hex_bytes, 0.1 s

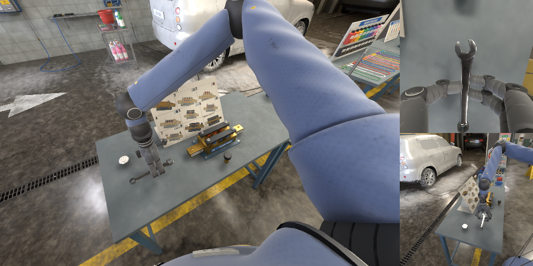R -207 651 379, 5 99 -9, 52 -10 -85, 10, tips 0 -19 159, 15 14 161, -15 14 161. Base. Head -15 46. Camera 696, 0 72 69, 100 0 0

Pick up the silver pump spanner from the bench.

8C184578E7D780876CFFF800800800800800800800800800800800800800800
